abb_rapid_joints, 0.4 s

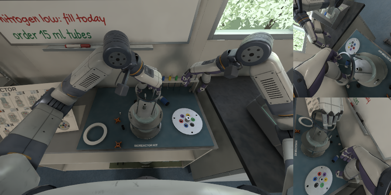R joints 48 50 -25 120 79 -91 0, 478 -203 1094, 0 -1 -100, 63 78 0, 45, tips 15 17 124, 21 77 125, 4 77 125, -12 77 122, -27 79 109. L joints 66 21 -51 119 71 -94 -12, 443 -8 1095, 26 10 -96, -2 99 10, 49, tips 17 -1 127, 16 -88 128, 6 -43 74, -10 -40 66, -21 -39 59. Torso joints 731. Base. Head 0 50. Camera 127 0 1438, 64 0 -77, 0 -100 0
T_ROB_R: MoveAbsJ [48.2,49.6,-24.6,120.1,79.0,-91.5,0.5], vmax, fine, tool0;
T_ROB_R: g_MoveTo 44.9;
T_ROB_R: Set_thumb [15.0,16.8,124.4];
T_ROB_R: Set_index [21.0,76.9,125.3];
T_ROB_R: Set_middle [4.0,76.5,125.4];
T_ROB_R: Set_ring [-12.4,77.4,121.8];
T_ROB_R: Set_little [-27.3,79.4,109.3];
T_ROB_L: MoveAbsJ [65.6,21.2,-50.5,118.5,70.6,-93.6,-12.0], vmax, fine, tool0;
T_ROB_L: g_MoveTo 49.2;
T_ROB_L: Set_thumb [16.7,-1.4,126.6];
T_ROB_L: Set_index [15.9,-87.7,128.2];
T_ROB_L: Set_middle [6.3,-43.4,74.4];
T_ROB_L: Set_ring [-9.9,-40.4,66.0];
T_ROB_L: Set_little [-21.4,-39.2,59.4];
Set_torso [731.3];
Set_base [0.0,0.0,0.0];
Set_head [0.0,50.1];

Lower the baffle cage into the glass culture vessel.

T_ROB_R: MoveAbsJ [48.1,49.7,-24.6,120.2,79.0,-91.5,0.5], vmax, fine, tool0;
T_ROB_R: g_MoveTo 44.7;
T_ROB_R: Set_thumb [15.1,16.6,124.4];
T_ROB_R: Set_index [21.0,77.2,125.6];
T_ROB_R: Set_middle [4.0,76.7,125.4];
T_ROB_R: Set_ring [-12.4,77.8,121.7];
T_ROB_R: Set_little [-27.3,79.3,109.3];
T_ROB_L: MoveAbsJ [65.2,21.4,-50.8,118.7,70.2,-93.2,-12.2], vmax, fine, tool0;
T_ROB_L: g_MoveTo 96.0;
T_ROB_L: Set_thumb [16.4,34.4,112.2];
T_ROB_L: Set_index [16.3,-134.1,106.2];
T_ROB_L: Set_middle [6.3,-43.4,73.9];
T_ROB_L: Set_ring [-9.9,-40.4,66.1];
T_ROB_L: Set_little [-21.1,-39.2,59.5];
